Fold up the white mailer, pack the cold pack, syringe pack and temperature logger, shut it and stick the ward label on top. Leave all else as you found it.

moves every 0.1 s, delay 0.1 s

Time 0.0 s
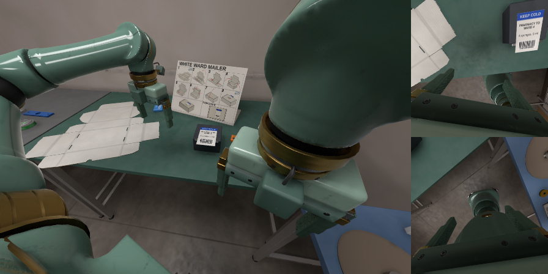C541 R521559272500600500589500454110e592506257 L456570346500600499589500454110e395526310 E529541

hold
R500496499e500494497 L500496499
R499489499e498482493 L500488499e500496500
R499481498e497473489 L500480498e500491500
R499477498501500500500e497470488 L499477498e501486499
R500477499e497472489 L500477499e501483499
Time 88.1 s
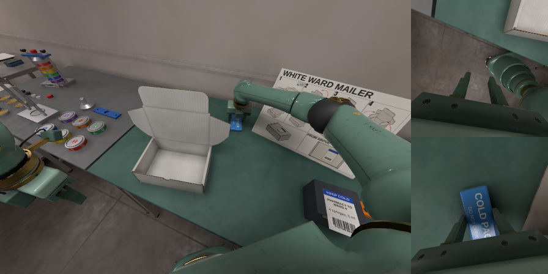C548 R537624391503596528599499490057e580557320 L417592276500600500598500478040e367538224 E484548

hold
R500491499500500500490
R499475499
R501461495499499500500
R504452488498496500500
R510450480496492499500
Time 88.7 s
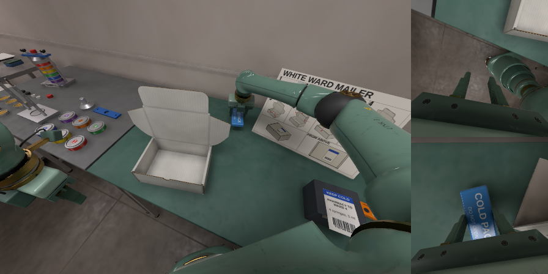C548 R538612390503596527600499491057e583553320 L417592276500600500598500478040e367538224 E484548

R515451472495488499500
R517456465494486499500
R519461461493486499500
R522471458493486499500
R525483453493486498500
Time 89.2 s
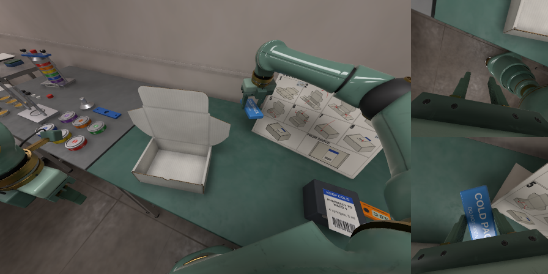C548 R547589373500598519599498514057e599542314 L417592276500600500598500478040e367538224 E484548

R528492448493485498500
R529497446493485499500
R529499445493486499500
R529500445493486499500
R529500445493485499500
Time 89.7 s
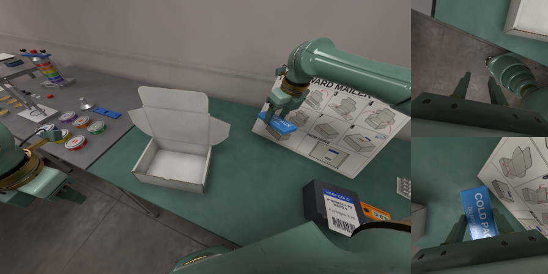C548 R563586346499600509591498541057e619539298 L417592276500600500598500478040e367538224 E484548

R529500445493485498500
R529499446493486498500
R530499446493486499500
R529500445493485499500
R529500445493485498500e513499447
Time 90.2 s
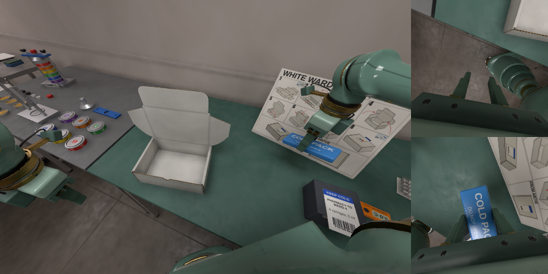C548 R580586317500600498577501564057e633538273 L417592276500600500598500478040e367538224 E484548

R523499457494489499500e507502458
R511499479
R502500495498498499500
R500500500499499499500
hold
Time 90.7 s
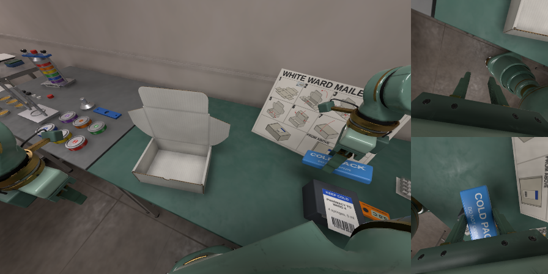C548 R588586303503600492568504573057e637539256 L417592276500600500598500478040e367538224 E484548

B498500495
B492499482
B486499470
B486499469
B491500480
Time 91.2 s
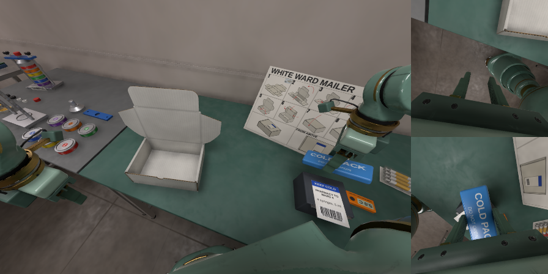C548 R588586303503600492568504573057e636538258 L417592276500600500598500478040e367538223 E484548

hold
hold
hold
hold
hold
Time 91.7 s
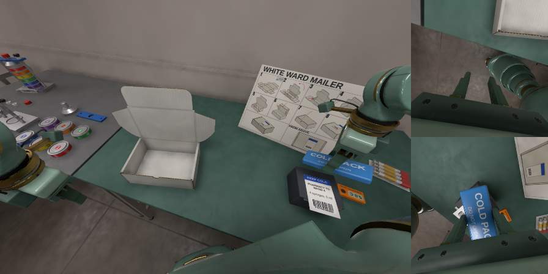C548 R588586303503600492568504573057e637538256 L417592276500600500598500478040e367538224 E484548

hold
R495500501
R475501503501498501500
R453503506503496503500
R442504509503495504500
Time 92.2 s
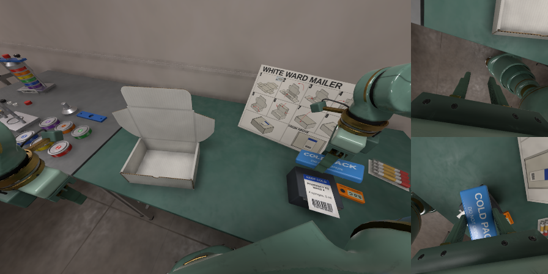C548 R580587304502600493566504575057e637538260 L417592276500600500598500478040e367538224 E484548

R441503509503495504500
R441503508503495504500
R441504508503495505500e470501556
R440504508503495505500
R440503509504494505500
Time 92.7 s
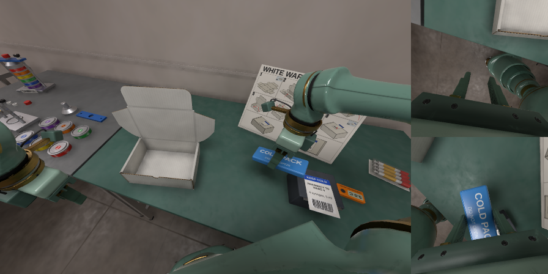C548 R548589308496600498559504581057e624539291 L417592276500600500598500478040e367538224 E484548

R441503509504495505500
R441503508504495504500
R441504508503495504500
R440504509503495505500
R440503509504495505500
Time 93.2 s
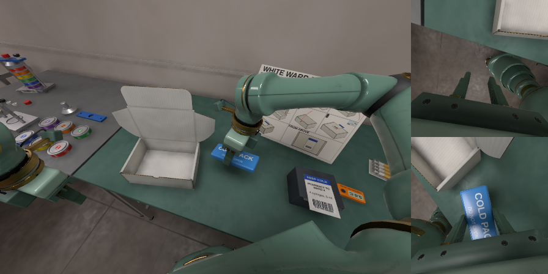C548 R516592311489599502550503586057e598540315 L417592276500600500598500478040e367538224 E484548

R440503508504495505500
R440503508503495505500
R441503509503495505500e449512509
R441503509504495505500e449513505
R440503509504495505500e449512501
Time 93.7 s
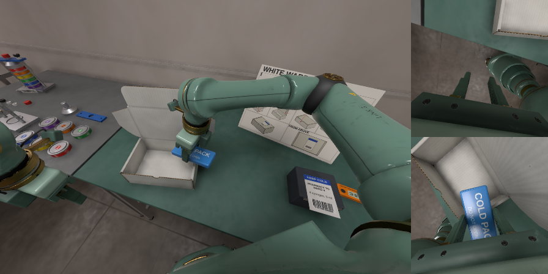C548 R483594315481598506541502591057e568545324 L417592276500600500598500478040e367538224 E484548

R440504508504495505500
R444503508504495504500
R466501505
R489499501501499502500
hold
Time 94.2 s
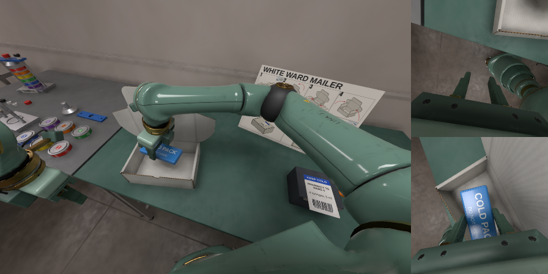C548 R458597318475596509534500594057e544550322 L417593276500600500598500478040e368538224 E484548

hold
R500499500
hold
R501513499
R503537498
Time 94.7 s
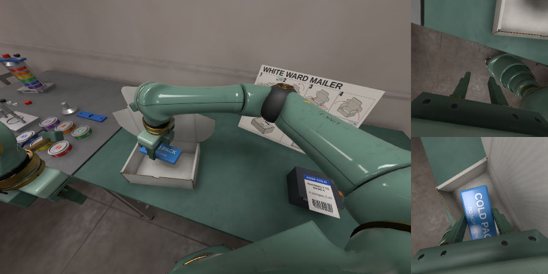C548 R458597318474596509534500594057e544550322 L417593276500600500598500478040e367538224 E484548

R503551498
R502551498
R501542499
R501530499
R501518500
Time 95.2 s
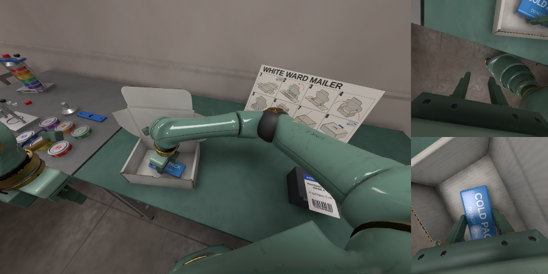C548 R458622317474596509534500594057e546565319 L417592276500600500598500478040e367538224 E484548

hold
R501503499
hold
hold
R501503499500499500515
R501502499
